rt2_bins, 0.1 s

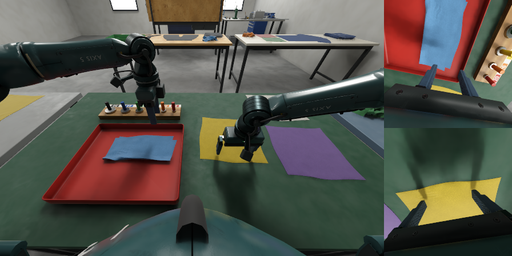R 419 -157 28, 17 0 -99, -1 100 0, 110. L 494 132 136, -1 1 -100, 100 0 -1, 52. Base. Head 0 43. Camera 112 0 430, 73 0 -68, 0 -100 0

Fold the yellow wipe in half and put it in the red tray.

0 130 126 131 127 130 137 10 129 123 128 128 128 128 135 128 128 128 128 128
